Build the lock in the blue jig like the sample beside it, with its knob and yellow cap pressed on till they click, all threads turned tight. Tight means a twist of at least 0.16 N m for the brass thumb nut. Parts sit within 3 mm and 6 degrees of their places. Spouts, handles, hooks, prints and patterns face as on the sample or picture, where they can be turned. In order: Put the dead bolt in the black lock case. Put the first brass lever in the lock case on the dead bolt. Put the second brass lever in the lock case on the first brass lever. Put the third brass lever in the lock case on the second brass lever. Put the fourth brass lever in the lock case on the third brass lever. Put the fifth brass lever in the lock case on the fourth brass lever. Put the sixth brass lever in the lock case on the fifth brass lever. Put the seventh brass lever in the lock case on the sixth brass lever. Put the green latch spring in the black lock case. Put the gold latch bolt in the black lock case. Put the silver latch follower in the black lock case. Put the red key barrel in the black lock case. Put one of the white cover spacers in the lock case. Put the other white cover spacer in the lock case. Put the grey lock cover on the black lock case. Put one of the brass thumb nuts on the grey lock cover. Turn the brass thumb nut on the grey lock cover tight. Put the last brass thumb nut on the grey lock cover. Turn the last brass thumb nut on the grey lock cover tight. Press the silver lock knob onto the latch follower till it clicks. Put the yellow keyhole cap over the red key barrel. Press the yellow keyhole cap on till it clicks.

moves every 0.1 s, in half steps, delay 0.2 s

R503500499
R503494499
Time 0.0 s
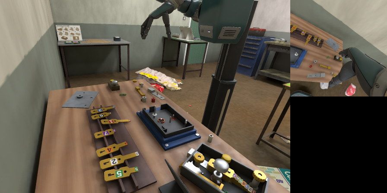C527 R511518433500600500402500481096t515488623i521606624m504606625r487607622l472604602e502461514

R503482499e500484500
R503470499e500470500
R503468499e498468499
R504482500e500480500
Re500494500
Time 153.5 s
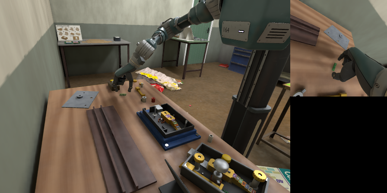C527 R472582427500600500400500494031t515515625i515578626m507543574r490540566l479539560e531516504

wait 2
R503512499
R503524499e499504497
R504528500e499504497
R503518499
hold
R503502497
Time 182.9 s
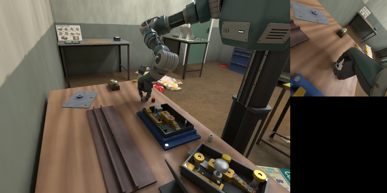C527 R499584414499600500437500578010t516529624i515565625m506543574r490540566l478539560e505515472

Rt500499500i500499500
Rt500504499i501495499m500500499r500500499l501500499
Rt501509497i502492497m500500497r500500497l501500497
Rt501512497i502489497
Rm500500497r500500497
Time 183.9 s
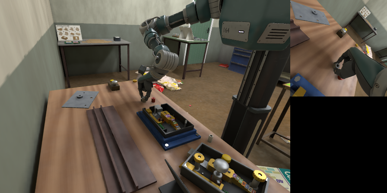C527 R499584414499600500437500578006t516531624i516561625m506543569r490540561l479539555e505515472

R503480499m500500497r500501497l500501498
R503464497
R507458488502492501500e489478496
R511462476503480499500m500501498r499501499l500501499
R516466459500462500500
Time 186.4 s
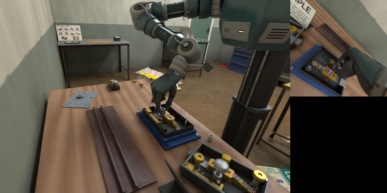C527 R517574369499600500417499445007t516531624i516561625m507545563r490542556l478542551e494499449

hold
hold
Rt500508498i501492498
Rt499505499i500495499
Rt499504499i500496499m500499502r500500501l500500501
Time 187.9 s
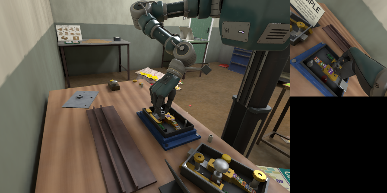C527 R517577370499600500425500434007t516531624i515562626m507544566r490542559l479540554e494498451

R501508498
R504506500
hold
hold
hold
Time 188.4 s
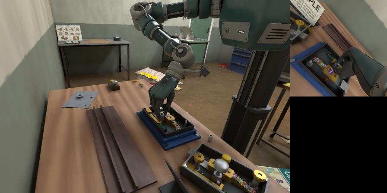C527 R516579369499600500425500434007t516531624i515562626m507544566r490542559l479540554e494499451

Rt499503499m500500501
hold
hold
Rt499502500i500497499
Rt500501500i500501500m500500499
Rt500499500
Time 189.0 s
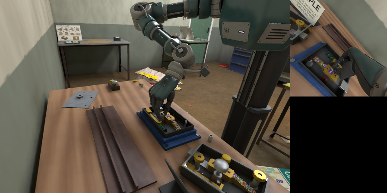C527 R516579370499600500424500434007t516531624i515562626m507544567r490542559l479540554e494499451

Rt500498500i500501500
Rt500497500i500502500
Rt500496500i500503500
Rt500493501i500505500m500500502r500500502l500500502
Rt499492501m500501504l500500503
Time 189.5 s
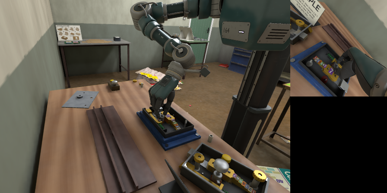C527 R516579370499600500424500434008t516531624i515564626m507544566r490542559l479540554e494499451

Rt499493501m500500504
Rt499494500m499501504r500500502l500500503
Rt499495500m499500502
R503500499m500500502r500500502
R503498499t499498500m500500502r500500502
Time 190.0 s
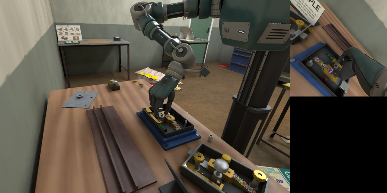C527 R516579370499600500424500434018t516524625i515569626m507544570r490542561l478540557e494499451

Rt499499500l500499501
R501496498t500503500m500500502r500500502
R501494496t500505500e498492499
R501494496r500499501l501500501e498492499
R503496497m500499501r500499501l501500501e498492499
R503496499t500501500
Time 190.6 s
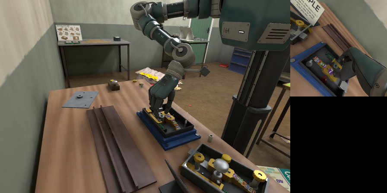C527 R516578370499600500424500434019t515523624i515569626m506544573r490541565l478539559e494498451

hold
hold
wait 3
R503492499
R503484499
R503474499
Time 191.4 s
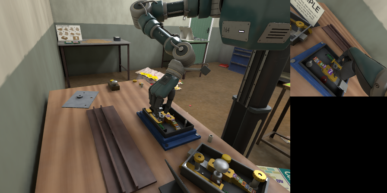C527 R516577369499600500425500434016t515525624i515569626m506543574r490540566l479539560e494497451

R503472499
R503474499
R503480499
R503488499
hold
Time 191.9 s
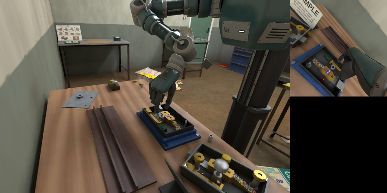C527 R516572370499600500424499434016t515525624i515569626m506543574r490540566l479539560e493494451

hold
R503500497
Re505524515
Re513554533
Re523580545
Re528582543
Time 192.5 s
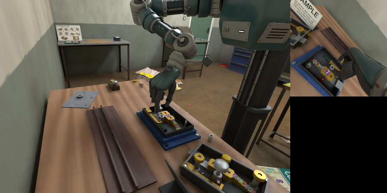C527 R516570369499600500425500434016t515525624i515569626m506543574r490540566l479539560e494494452

Re532580538
R501500496499498502500e536576533
Re540576528
Re542574525
Re546572520
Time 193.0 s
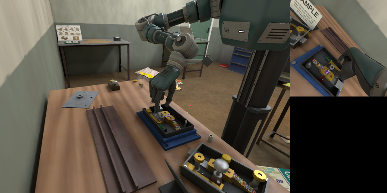C527 R516570370499600500425500434016t515525624i515569626m506543574r490540566l479539560e501514461

Re550572515
Re543556512
hold
hold
hold
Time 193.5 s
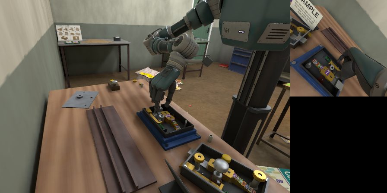C527 R516570370499600500425499434016t515525624i515569626m506543574r490540566l479539560e512531466

R502498501
R503490510500498500500
R500482522500492500500
R497488548500484500500
R493498574500474500500
R490506599500468500500
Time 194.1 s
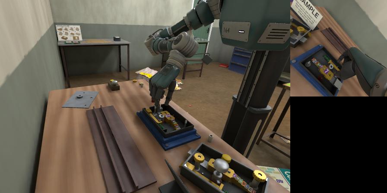C527 R516569372499600500426499432016t515525624i515569626m506543574r490540566l479539560e512530468

R490510610500464500500
R488518613501462498500
R490522610501462498500
R490522599499466497500
R492522583498470499500e556430560
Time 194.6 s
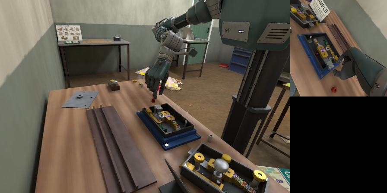C527 R513570396499600500448500415016t515525624i515569626m506543574r490540566l479539560e524514499

R494530555500480500500
R497538531500488500500
R500536511
R501524503
R503510497
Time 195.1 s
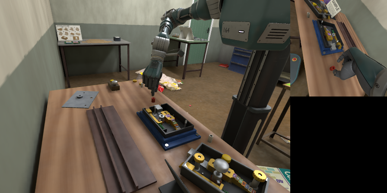C527 R511578414500600500467500406016t515525624i515569626m506543574r490540566l479539560e535501512

hold
hold
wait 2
R501512498501498503500
R500526496
R501528496
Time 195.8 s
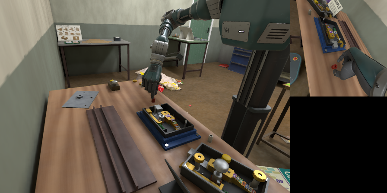C527 R511581415500600500468500405016t515525624i515569626m506543574r490540566l479539560e535502512

R501520496
R503510499
hold
hold
hold
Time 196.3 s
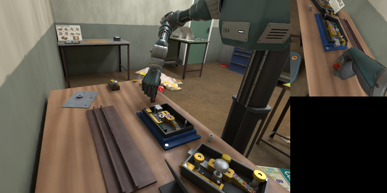C527 R510586414499600500469500405016t515525624i515569626m506543574r490540566l479539560e534505511

hold
Rt500505500i500493500
hold
Rt500505500i500493500
Rt500504500i500493500
Rt500504500i501493500
Rt500504500i501493500
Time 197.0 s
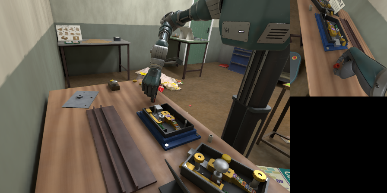C527 R510586414499600500469500405008t515530624i515563626m506543574r490540566l479539560e535505511

Rt500503499i501495498
Rt501508497i501491496m500500498r500500498l500500498
Rt501511496i502489495m500500497r500500497
Ri501490497l501500497
Rt501512497i502490497m500500497r500500497l501500497
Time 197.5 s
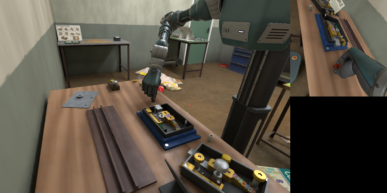C527 R510586414499600500469500405005t515530625i516558626m506543574r490540565l479539560e535504511

Rt501511497m500500497r500500497
Rm500500497l500500498
Rm500500497r500500497l500500498
hold
R503496499i501489496m500500497r499500497l500501498
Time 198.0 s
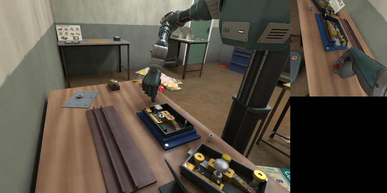C527 R510586414499600500469500405004t515532624i516559626m506544569r491540561l479539555e535505511

R503480499
R504462495500498500500m500500497r499501498l500501498
R510454480500492500500
R518454464500484500500
R530456439500472500500m500501498r500501499l500501499
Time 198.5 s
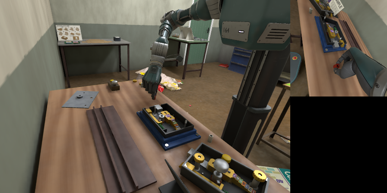C527 R511581414499600500470500405004t515532624i516558626m507544565r490541557l478541552e535503511

R541458421500464500500e440506455
R544466414500462500500
R542476420502464501500r500502499
R534488438500472500500
R524494455500480500500
